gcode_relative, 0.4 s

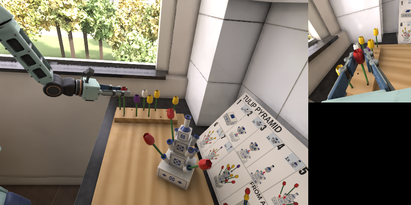R 582 238 1098, 96 12 -25, 13 -99 1, 26. Base. Camera 447 -464 1468, 33 80 -51, 94 -34 8

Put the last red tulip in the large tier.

G91 G1 X40.0 Y-46.3 Z30.8 A-1.5 B3.9 C-5.9 S18.3
